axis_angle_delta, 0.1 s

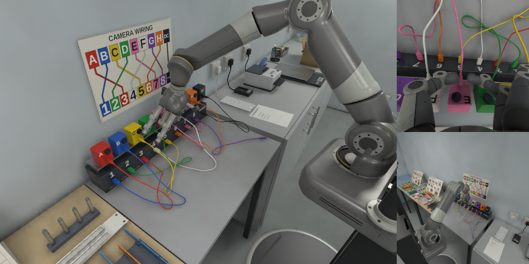R 670 277 997, 22 10 -97, -28 96 4, 16, tips 0 -21 158, 30 122 159, 0 19 160, -30 129 153. Base. Camera 1 725 1558, 59 -54 -60, -67 -75 1

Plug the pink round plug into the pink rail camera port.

position: -0.5 -0.1 -0.4; rotation: 0.96 -0.28 0.00 3.5; gripper: 1.6; thumb: 0.0 0.0 0.0; index: 0.0 0.3 -0.3; middle: 0.0 0.1 0.1; ring: 0.0 -0.3 0.3
base: 0.0 0.0 0.0
